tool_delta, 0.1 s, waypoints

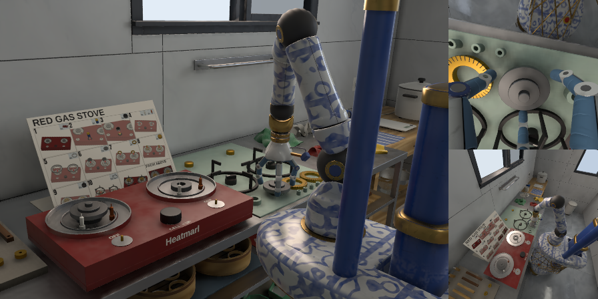R 188 540 1304, 1 100 0, -90 1 -43, 100, tips 0 -58 146, 51 29 147, -50 29 147. Base. Camera 576, 1 31 95, 100 -4 0

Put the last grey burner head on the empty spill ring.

R500500500499499499486t500507500i492496500m507497500 B500501500
